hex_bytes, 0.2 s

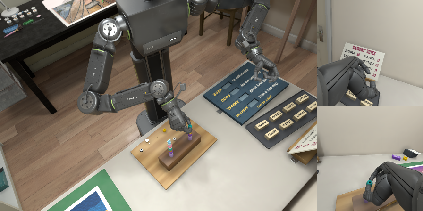R 31 754 488, 53 85 1, 2 0 -100, 5, tips 15 26 90, 15 49 92, 5 38 53, -8 35 47, -18 35 43. L 333 670 618, -24 56 -79, -93 9 35, 12, tips 14 -22 90, 14 -57 92, 5 -36 62, -8 -34 56, -18 -33 50. Base. Camera 906, -10 77 63, 99 13 0

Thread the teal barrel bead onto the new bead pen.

77A8038D1800800800FFF800800800800800800800800800800800800800800800800800800800800800D9F800800800800800800800800800800800800800800800800800800
